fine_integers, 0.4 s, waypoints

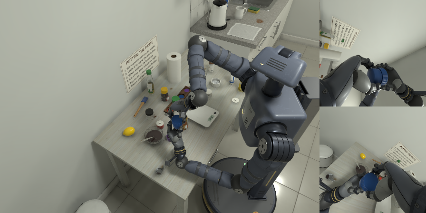R 454 1 1079, 0 1 -100, 82 -57 -1, 49, tips 13 15 124, 24 79 125, 6 77 125, -10 43 56, -22 41 51. L 458 3 1044, -28 -24 93, -66 75 -1, 42, tips 16 -17 124, 24 -74 125, 7 -74 125, -10 -43 56, -22 -42 50. Base. Camera 441 720 1957, 9 -67 -73, -100 -6 -7
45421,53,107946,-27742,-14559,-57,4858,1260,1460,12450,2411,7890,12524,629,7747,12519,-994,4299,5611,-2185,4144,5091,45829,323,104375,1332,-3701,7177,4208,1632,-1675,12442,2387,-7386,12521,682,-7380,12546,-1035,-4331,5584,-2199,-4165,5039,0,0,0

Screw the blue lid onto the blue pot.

45432,237,107941,-31290,-2077,75,3417,2060,4960,11550,2184,5903,12149,522,5985,12014,-1005,4323,5605,-2112,4059,5161,45804,227,104379,1372,-3714,7205,2751,1749,-5252,11352,2231,-5671,12135,612,-5770,11946,-1049,-4358,5573,-2156,-4164,5031,-19,0,-10
